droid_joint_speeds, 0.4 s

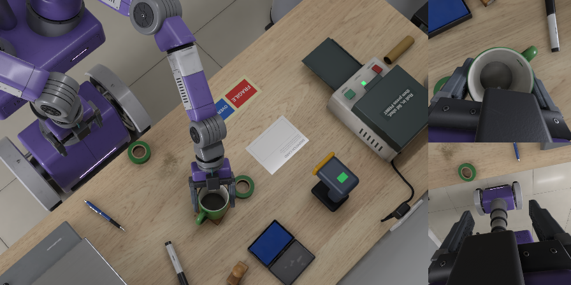R joints -25 21 -4 100 -19 67 30, 422 -81 273, 0 0 -100, 0 -100 0, 94. L joints 8 69 19 57 -27 29 -26, 713 73 68, 48 -35 -81, -59 -81 0, 83. Torso joints 310. Camera 980 -215 1578, -24 25 -94, 69 73 2

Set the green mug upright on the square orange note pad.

[0.00, 0.00, 0.00, 0.00, 0.00, 0.00, 0.00, 0.00, 0.00, 0.00, 0.00, 0.01, 0.00, -0.01, 0.00, 0.00, 0.000]
